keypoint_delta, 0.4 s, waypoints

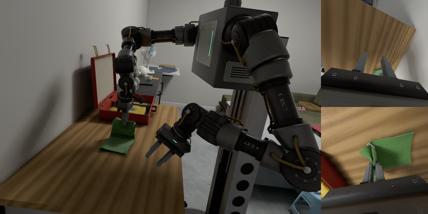R -134 423 997, 1 100 2, -16 3 -99, 8. L 19 400 652, -57 82 4, -82 -57 5, 40. Base. Camera 520, 3 31 95, 99 -10 0

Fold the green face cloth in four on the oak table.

R491503448503497516504501526 L500500500 B500500500
